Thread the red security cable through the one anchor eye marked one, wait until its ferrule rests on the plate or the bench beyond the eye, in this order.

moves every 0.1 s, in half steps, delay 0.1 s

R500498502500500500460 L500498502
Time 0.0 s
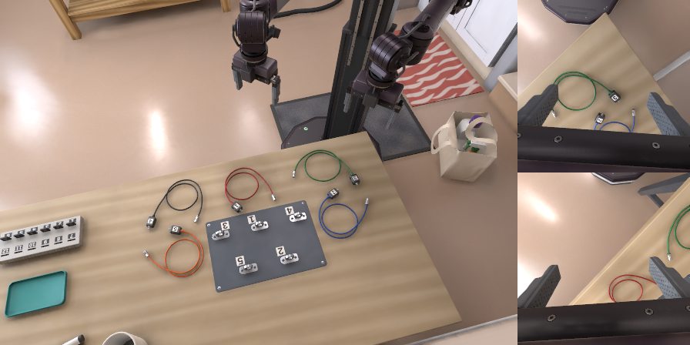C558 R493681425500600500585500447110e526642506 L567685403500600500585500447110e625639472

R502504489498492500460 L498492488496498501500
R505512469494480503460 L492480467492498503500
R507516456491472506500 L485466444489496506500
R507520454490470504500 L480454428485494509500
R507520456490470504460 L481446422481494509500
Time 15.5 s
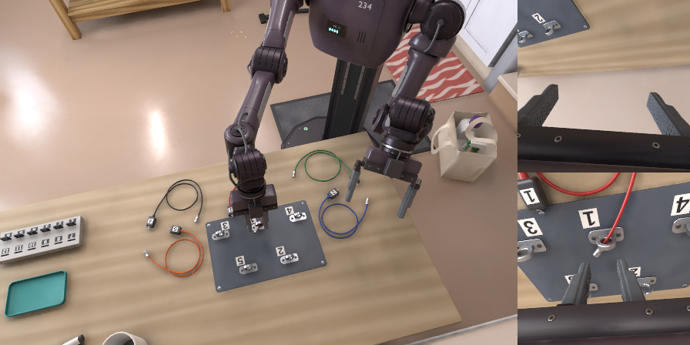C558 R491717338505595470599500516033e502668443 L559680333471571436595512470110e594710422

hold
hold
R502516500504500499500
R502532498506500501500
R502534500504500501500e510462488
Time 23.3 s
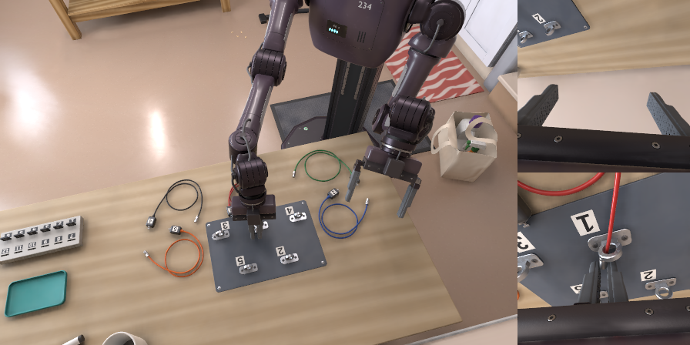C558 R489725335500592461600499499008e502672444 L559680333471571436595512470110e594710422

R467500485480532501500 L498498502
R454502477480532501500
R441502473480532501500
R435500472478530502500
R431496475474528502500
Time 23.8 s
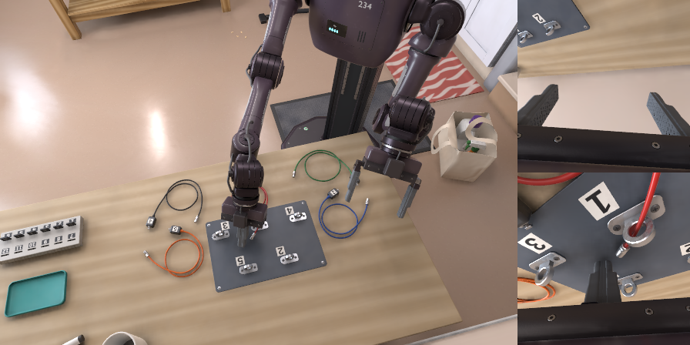C558 R478725329486584447596497471000e500678448 L558680333471571436595512470110e594710422

R451496486480520503500
R479496497
hold
hold
R521482517506498499528
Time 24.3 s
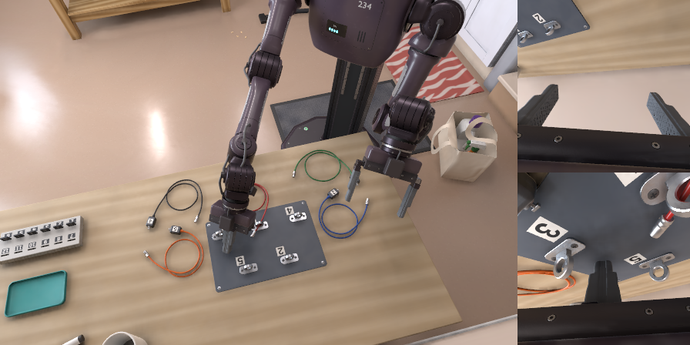C558 R470725325479578441592495460000e499677447 L559680333471571435595512470110e594710422

R539468530514496498500
R553472538520494497500
R560484541524492496500
R562492540528492495500 L500498502
R553496536528492495500
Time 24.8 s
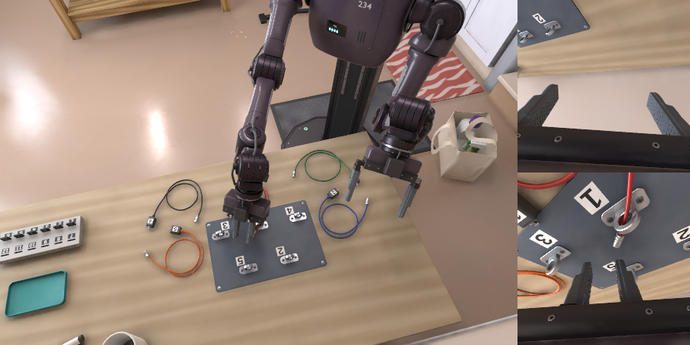C558 R482720333483586453593498464028e501681449 L558680334471571436595512470110e594710422

R532498523517494495500
R510498511
hold
hold
R501510504
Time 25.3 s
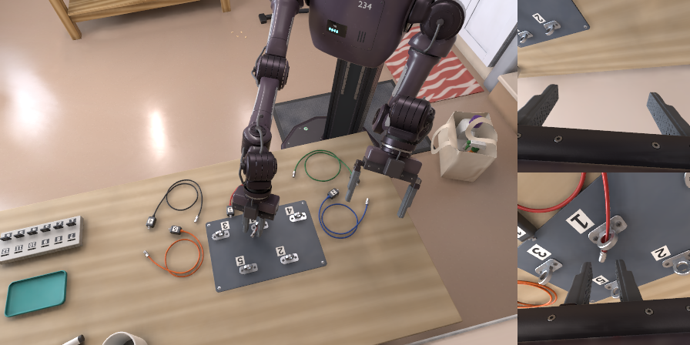C558 R487720336487591461595500467028e504679447 L558680333471571436595512470110e594710422

R501522506
R501526506
R499522504
R499512504
hold
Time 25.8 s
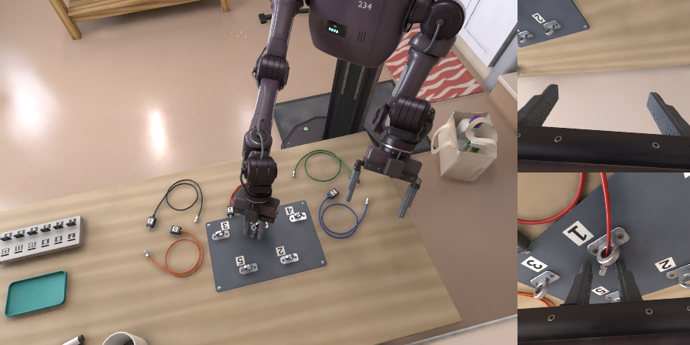C558 R488726336487591462595500467028e504680448 L559680333471571436595512470110e594710422

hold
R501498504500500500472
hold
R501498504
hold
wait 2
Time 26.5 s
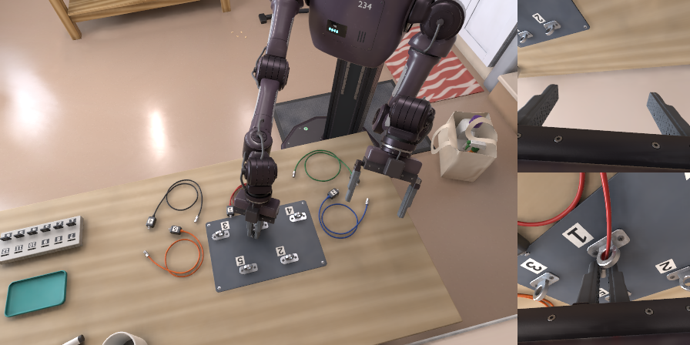C558 R488726336487591461595500468009e504681448 L559680333471571436595512470110e594710422

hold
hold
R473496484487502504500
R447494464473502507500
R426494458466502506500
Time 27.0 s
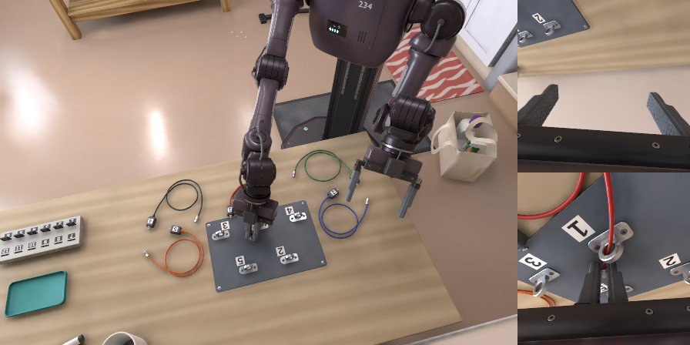C558 R485725333485588456594499467008e504680448 L559680333471571436595512470110e594710422

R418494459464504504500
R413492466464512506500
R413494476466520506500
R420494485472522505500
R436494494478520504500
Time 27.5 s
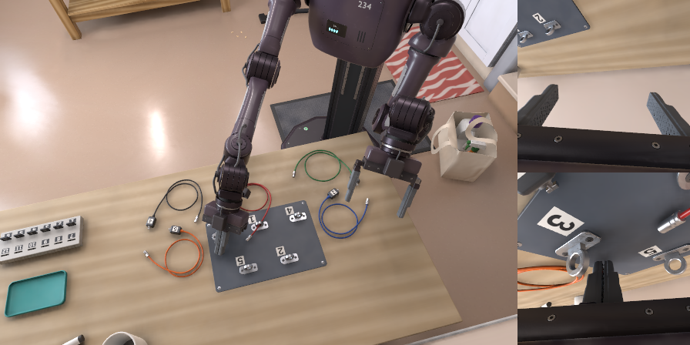C558 R462725324475571434590492458000e498678448 L558680333471571435595512470110e594710422

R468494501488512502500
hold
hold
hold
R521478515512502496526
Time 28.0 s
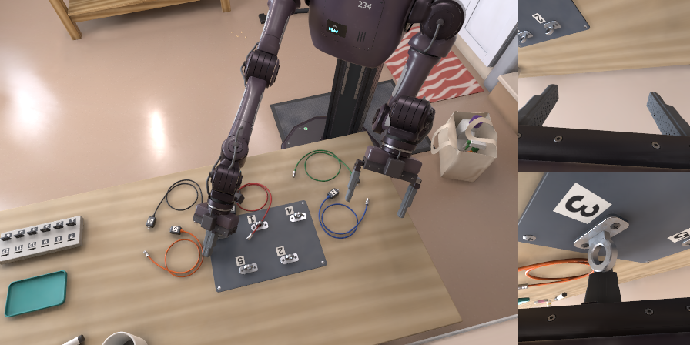C558 R456725323470566431587490452000e497676448 L559680333471571436595512470110e594710422

R543460525523502492500
R562466532529504491500
R571486537535506488500
R577496538536506486500
R580498539534508486500
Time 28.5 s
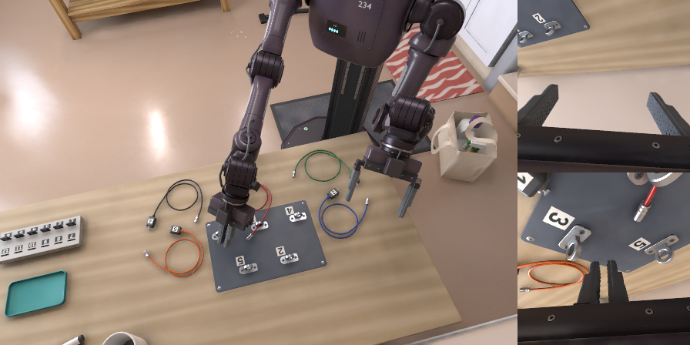C558 R470719329474583450585495447016e500676447 L559680333471571435595512470110e594710422

R573500538531508489500 L500498502
R562500534527506489500
R536498522515504493500
hold
hold
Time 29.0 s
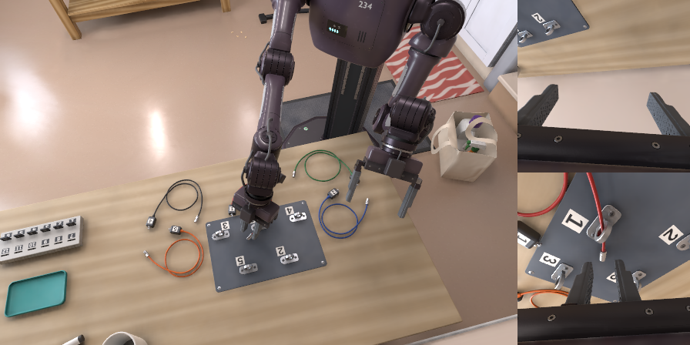C558 R485719335479593470582500442026e507671442 L559680333471571436595512470110e594710422

hold
R501498506
hold
R501504506500502500500
R499518504500504500500
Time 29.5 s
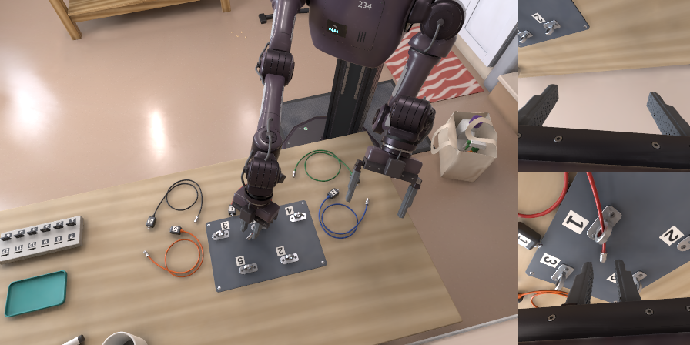C558 R485720336479593470582500442026e507671443 L559680333471571436595512470110e594710422

R499526504498506502500
R501528504496506503500
R501522506498504500500
hold
hold
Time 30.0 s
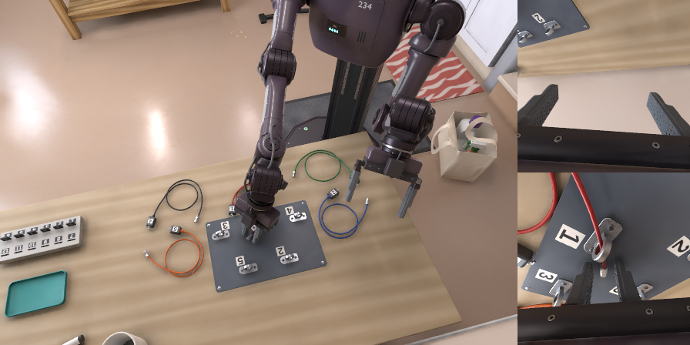C558 R485726335477593471579500439026e508671442 L559680333471571436595512470110e594710422

hold
R501498506500502500474
hold
hold
hold
hold
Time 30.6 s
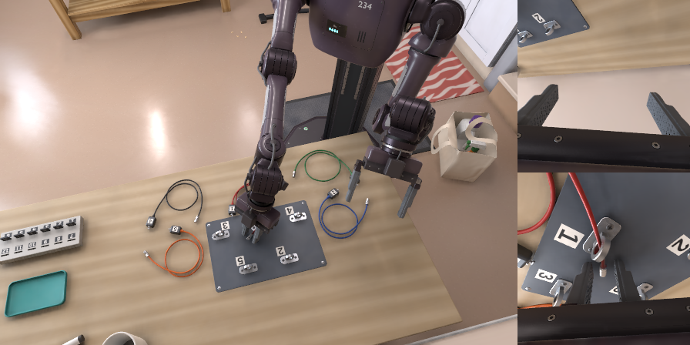C558 R485726335477593471578500438026e509670442 L559680333471571436595512470110e594710422

hold
hold
hold
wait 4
R498496511
hold
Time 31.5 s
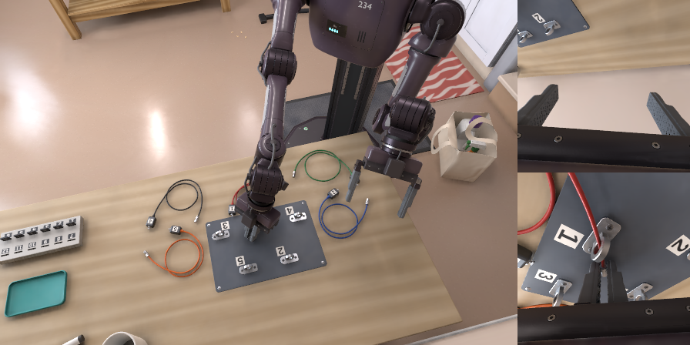C558 R485726335477593471578500438008e509670442 L559680333471571436595512470110e594710422

hold
R499498506
hold
R499496504498498500500
R499492492491496493500
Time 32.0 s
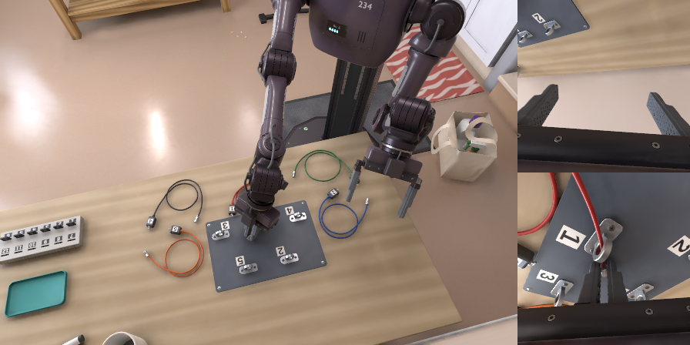C558 R485726335477593471578500438008e508671442 L559680333471571436595512470110e594710422

R495490481482494487500
R487488474475496484500
R481492471471500485500
R476494467470506489500
R477494471472510492500
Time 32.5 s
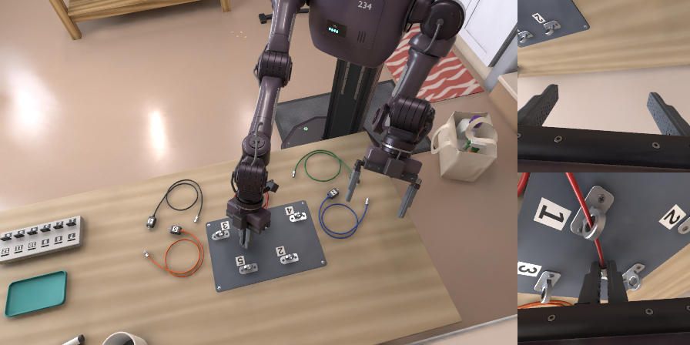C558 R482724328488587452578479442008e506673444 L559680333471571436595512470110e594710422

R485494484481508497500
R494496499
hold
hold
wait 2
R501498504
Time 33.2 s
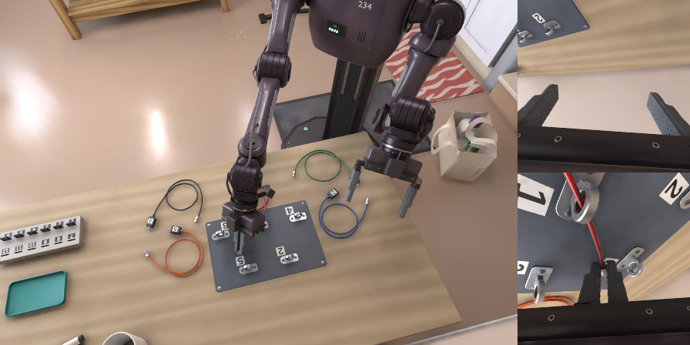C558 R479724324488582444575471441008e505675444 L559680333471571436595512470110e594710422

hold
hold
R501498506
hold
hold
R487496496489508498500
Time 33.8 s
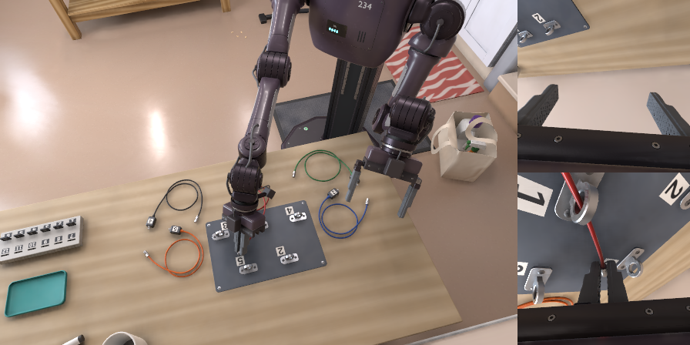C558 R479724324488582444575471441008e505674444 L559680333471571436595512470110e594710422

R474496488479514495500
R465498488477518494500
R463496488477518494500
R464494490477516494500
R463496496478514491500
